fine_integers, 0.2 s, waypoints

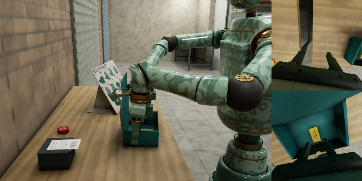R 489 -16 105, 1 0 -100, -8 -100 0, 45. L 516 331 166, 9 -1 -100, -8 -100 0, 67. Base. Camera 476 1043 525, 6 -96 -27, -100 -6 0
48864,-1639,10453,-31370,1302,-81,4511,51601,33100,16566,31333,-1204,1398,6718,0,0,0

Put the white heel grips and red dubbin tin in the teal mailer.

48337,-5402,12543,-31326,3139,42,5611,52441,36893,18602,31172,-2242,2449,8362,0,0,-1
